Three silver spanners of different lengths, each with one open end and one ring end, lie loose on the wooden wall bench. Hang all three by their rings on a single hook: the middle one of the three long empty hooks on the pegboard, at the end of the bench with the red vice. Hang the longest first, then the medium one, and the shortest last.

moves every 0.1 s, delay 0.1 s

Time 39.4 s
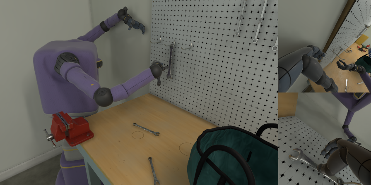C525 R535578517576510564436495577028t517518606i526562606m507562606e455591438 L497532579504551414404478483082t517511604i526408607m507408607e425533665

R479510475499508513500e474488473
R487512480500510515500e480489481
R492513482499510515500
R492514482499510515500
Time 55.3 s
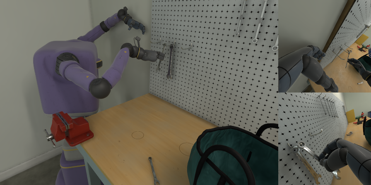C525 R530561508562542567574496433000t517534604i526547605m507547605e455577433 L497532578504551414404478483082t517511604i526408607m507408607e426534665

R505504505505498496500
R505504506505497496500
R506504507505497495500
R508504508505497495500
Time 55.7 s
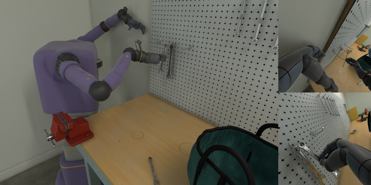C525 R533564511562534571577496436000t517534604i526547605m507547605e455580434 L497532578504551414404478483082t517511604i526408607m507408607e426534665

R509503509506497495500
R509502510507497494500e503508506
R510503510507497494500e503509506
R510502510507496494500e504512509
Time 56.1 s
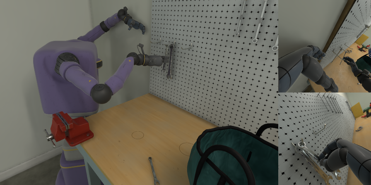C525 R537565514560522577579496439000t517534604i526547605m507547605e455584436 L497532578504551414404478483082t517511604i526408607m507408607e426534665

R510503510507496495500
R509502509506497495500
R507502508504498496500
R505502505502499498500
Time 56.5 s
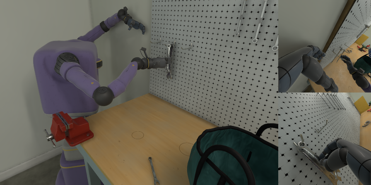C525 R542567519557510581582495443000t517534604i526547605m507547605e457590439 L497532578504551414404478483082t517511604i526408607m507408607e426534665

hold
R499500501
R499499501500500500500
hold
hold
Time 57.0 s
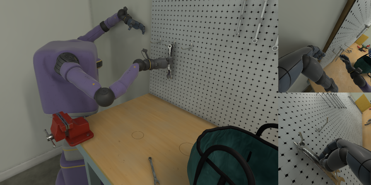C525 R544567520557507582582495443000t517534604i526547605m507547605e458591441 L497532578504551414404478483082t517511604i526408607m507408607e426534665

Rt501513495i500493496m500499499
R498500500t500498500i500505500m500507501
Rt499486502i500513502m500509501
Rt499483503i500514502m500514502
Rt500487501
